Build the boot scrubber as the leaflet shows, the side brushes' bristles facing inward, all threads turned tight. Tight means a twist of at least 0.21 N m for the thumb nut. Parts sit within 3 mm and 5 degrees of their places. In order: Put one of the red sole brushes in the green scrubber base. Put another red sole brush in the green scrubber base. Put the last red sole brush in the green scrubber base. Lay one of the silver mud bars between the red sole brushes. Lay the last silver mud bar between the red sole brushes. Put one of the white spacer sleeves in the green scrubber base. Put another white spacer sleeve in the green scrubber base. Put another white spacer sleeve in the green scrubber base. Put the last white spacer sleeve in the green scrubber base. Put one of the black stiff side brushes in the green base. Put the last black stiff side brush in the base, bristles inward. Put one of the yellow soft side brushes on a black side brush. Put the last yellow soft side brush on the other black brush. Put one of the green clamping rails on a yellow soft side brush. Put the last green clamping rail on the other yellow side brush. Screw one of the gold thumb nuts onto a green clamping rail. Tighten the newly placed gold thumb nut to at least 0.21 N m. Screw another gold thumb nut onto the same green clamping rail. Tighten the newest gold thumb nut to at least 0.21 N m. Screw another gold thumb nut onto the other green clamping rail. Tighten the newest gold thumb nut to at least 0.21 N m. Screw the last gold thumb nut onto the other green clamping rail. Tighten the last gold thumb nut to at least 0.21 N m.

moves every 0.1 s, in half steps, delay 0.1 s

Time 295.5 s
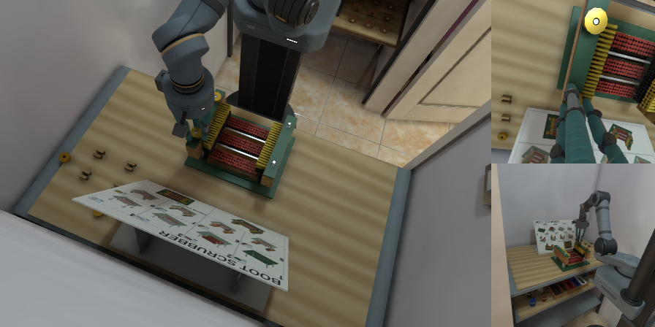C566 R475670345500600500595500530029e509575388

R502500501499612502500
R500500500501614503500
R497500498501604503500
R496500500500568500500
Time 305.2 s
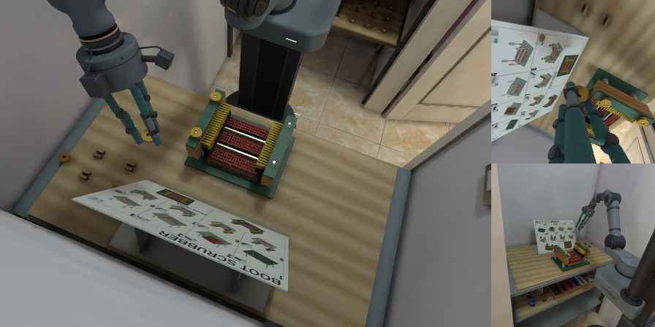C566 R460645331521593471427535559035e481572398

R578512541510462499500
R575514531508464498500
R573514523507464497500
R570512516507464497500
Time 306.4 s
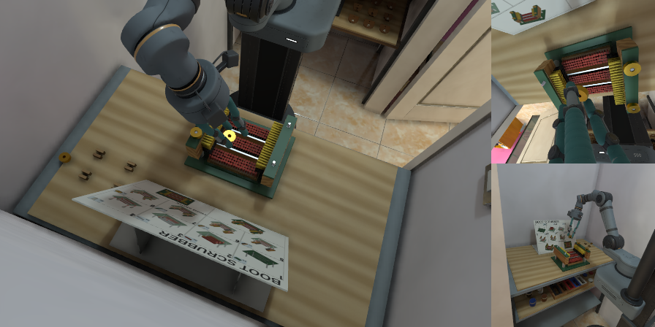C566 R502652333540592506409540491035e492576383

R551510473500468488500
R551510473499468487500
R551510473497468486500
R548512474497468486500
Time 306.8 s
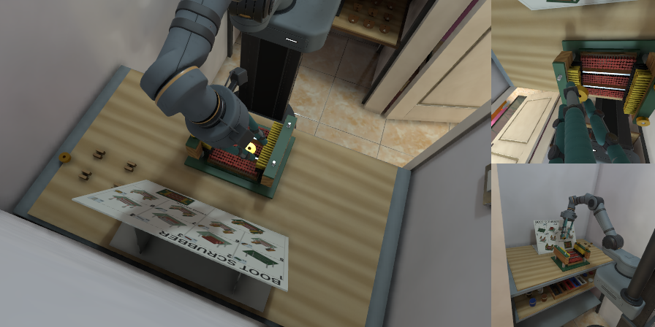C566 R513654327545588517418548469035e494586372

R544518476497472486500
R540526478499476487500
R525530487498486492500
R508528495499496497500
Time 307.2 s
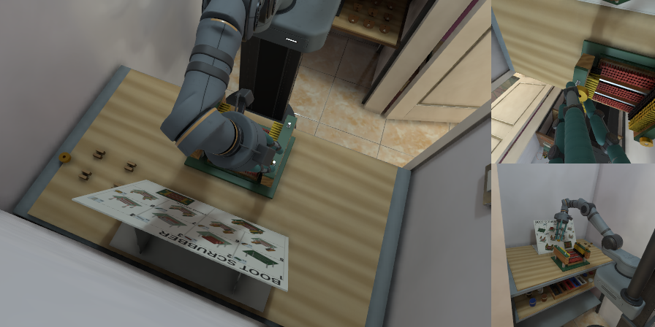C566 R522660323549584524429554454035e497596363

R497516501
hold
hold
hold
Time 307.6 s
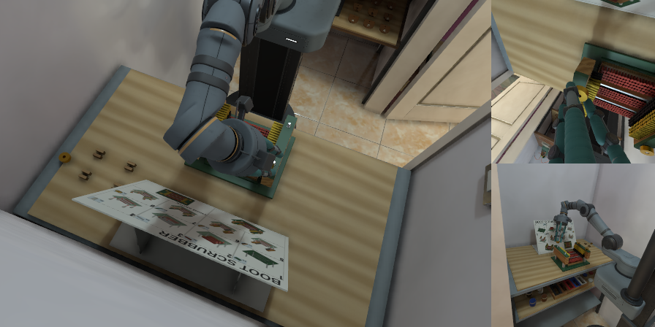C566 R521662323549584524429554455035e496597363

R513500513
R524500522
R522500521
R515502514
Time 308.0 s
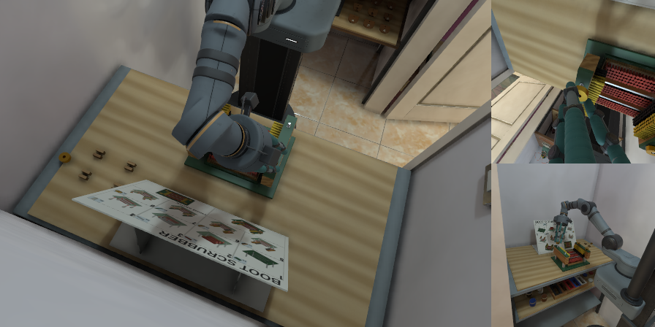C566 R525662327549584524429554455035e498592366

R507504507
R501506503
R500510500
R500516500
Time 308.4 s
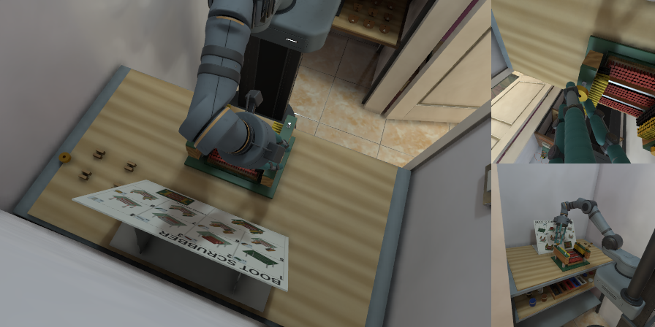C566 R526664327549584524429554455035e499591366

R500516500
R500512500
R500506500
hold
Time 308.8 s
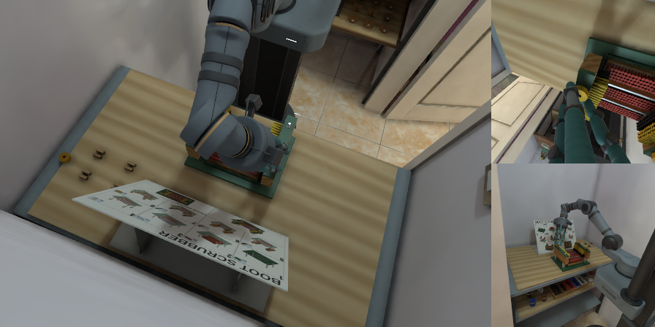C566 R526666327549584524429554455035e499591366

hold
R500500500500500500511
hold
hold
hold
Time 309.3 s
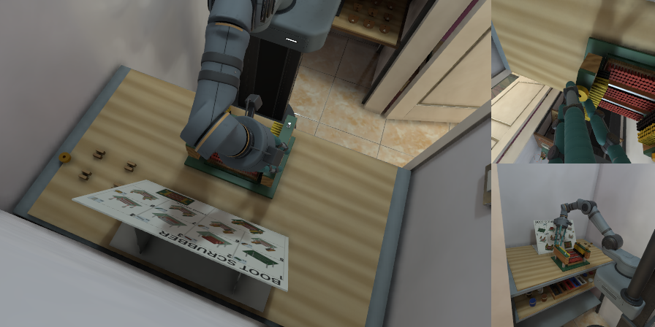C566 R526666327549584524429554455043e499591366

hold
hold
R500500500497498501500
R500500500495496504500
R498502499490492508500
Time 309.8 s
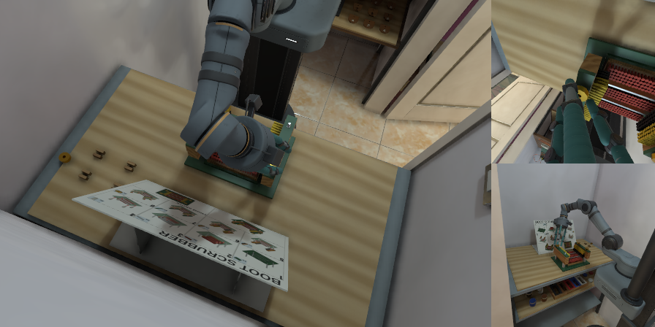C566 R526666327548585523429553453046e499590367

R498504499487488513500
R498504499482484517500
R500504500480480520500
R500504500480478523500
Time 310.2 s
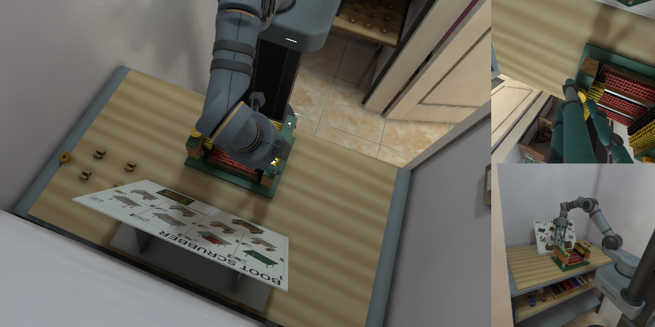C566 R526667327535592517430537439046e504584371

R498504499480478523500
R497504498482478524500
R497502498485478524500
R499502497485478524500
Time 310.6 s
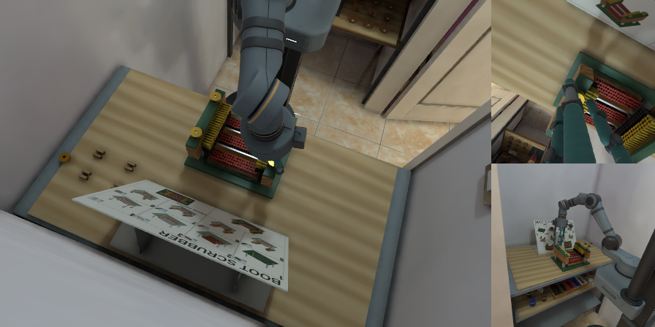C566 R525668327515599508437516424046e511578377

R499504497486478522500
R498502499491484518500
R497502501494490513500
R498502499497494508500
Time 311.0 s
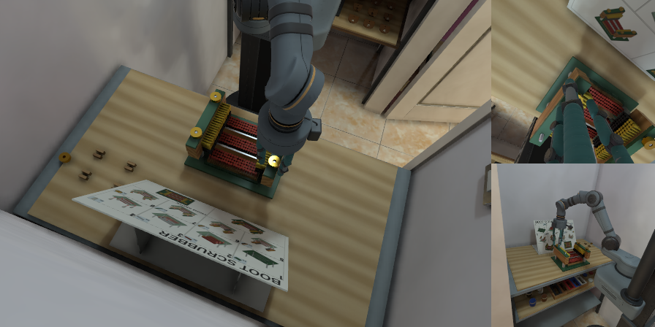C566 R525669326502600501445502416046e516575381

hold
hold
hold
R499500502500456500489
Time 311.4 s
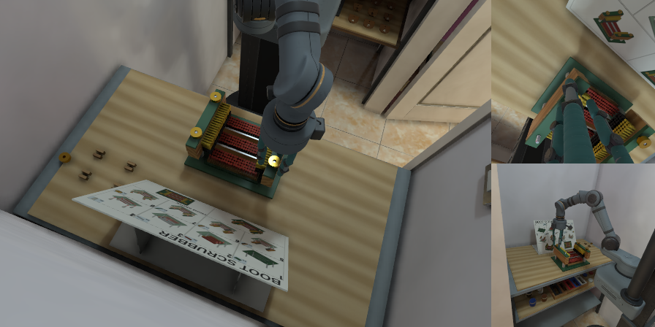C566 R525669326500600500447500415046e517575381

R499500502500412500500
R500500500501396498500
R500500500501396498500
R500500500501396498500
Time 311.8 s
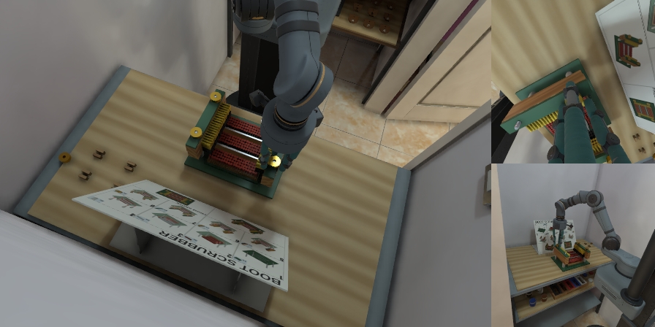C566 R525669326500600500517500401035e516576381

R500500500500396500500
R500500500500396500500
R500500500500404500500
R500500500500440500500
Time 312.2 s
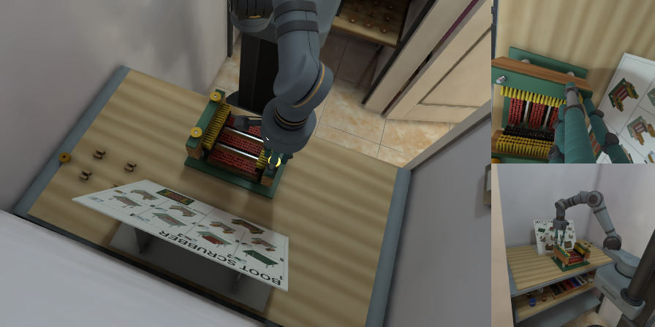C566 R525669326500600500576500435035e515576381

hold
hold
R500500500500500500485
hold
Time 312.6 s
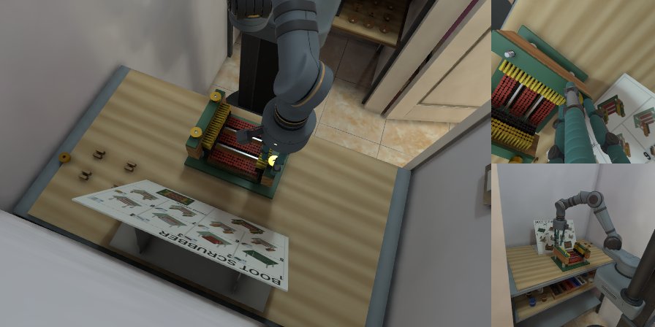C566 R525669326500600500586500449035e515576382

hold
hold
hold
hold
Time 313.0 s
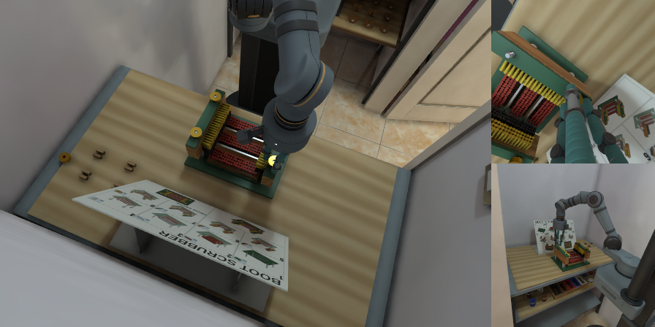C566 R525669327500600500586500449027e515576382

R498500499500508500500
R498500499500548500504
R498500499500588500500
R498500499500606500500
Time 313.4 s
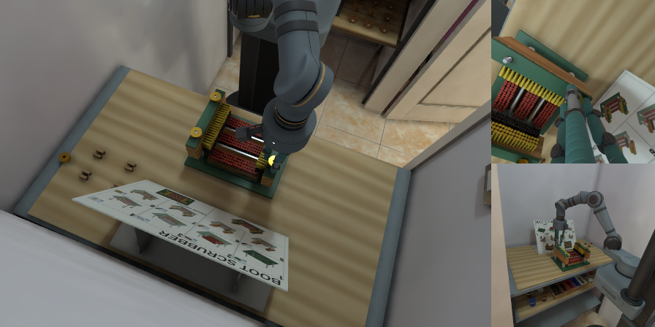C566 R525669327500600500571500430027e515576381

R498500499499610502500
R498500499499610502500
R498500499499610502500
R498500499499610502500
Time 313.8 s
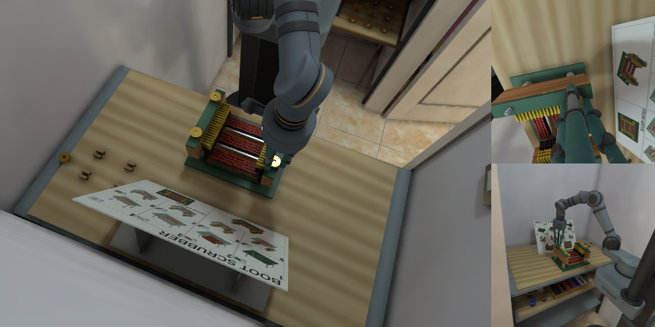C566 R525669327500600500496500400027e516575381

R497500501499608502500
R497500501499608502500
R497500501499610502500
R497500501499610502500
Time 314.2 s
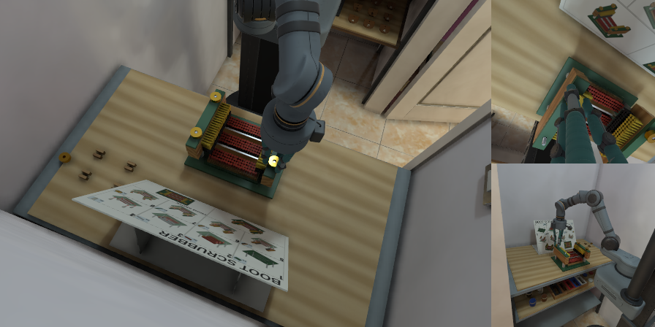C566 R525669326500600500423500436027e518575381

R497500501499608502500
R497500501499610502500
R497500501499610502500
R497500501499610502500
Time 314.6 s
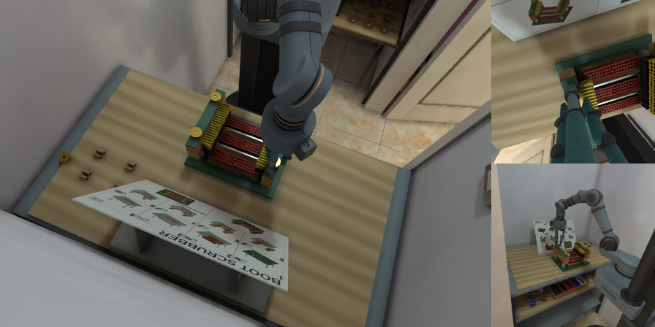C566 R525669326500600500401500514027e519574381

R499500502499608502500
R499500502499608502500
R499500502501608503500
R499500502501610503500
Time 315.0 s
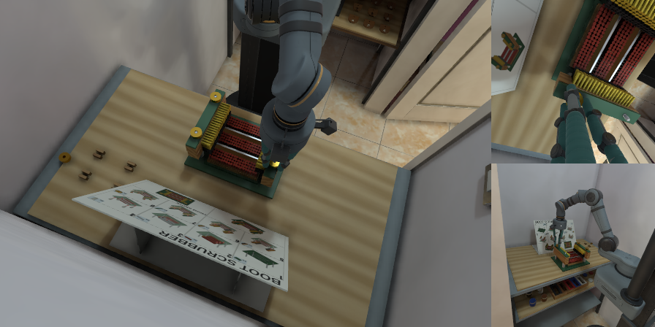C566 R525669326501600500444501583027e521574381

R499500502499610502500
R499500502499610502500
R500500500501608503500
R500500500501608503500
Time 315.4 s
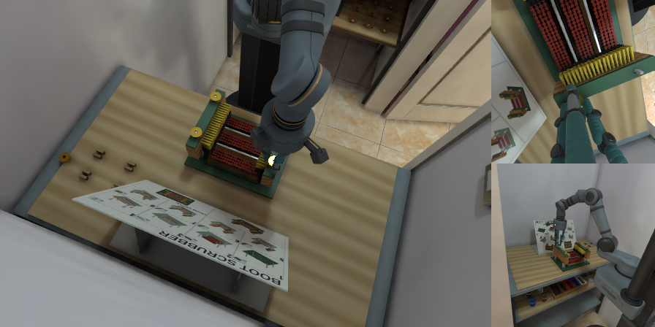C566 R525669326501600500524500597027e524573381

R500500500501610503500
R500500500501610503500
R500500500501608503500
R500500500501608503500
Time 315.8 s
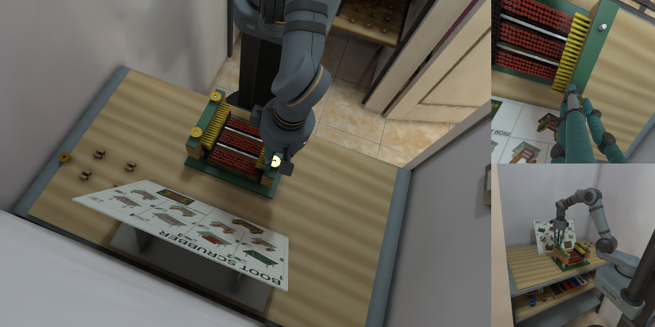C566 R525669326501600500592500538027e527574381

R500500500499602502500
R500500500499564502500
hold
hold
